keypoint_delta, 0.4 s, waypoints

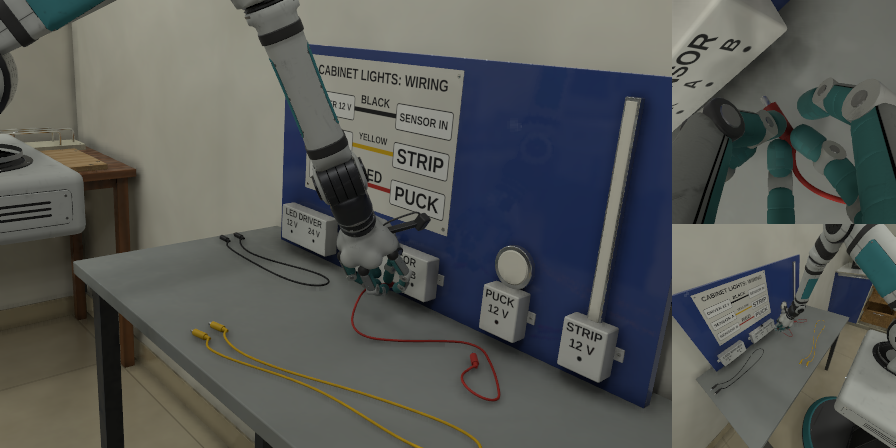R 105 428 1094, 34 82 45, -70 54 -47, 7, tips 0 -12 145, 27 -9 146, 10 7 144, -9 7 145, -27 -9 146. Base. Camera 1301, 2 29 96, 100 -5 0

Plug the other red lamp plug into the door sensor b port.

R519511521501504492509496501t500500500i500500500m495500498r506498498l500500500 B500500500
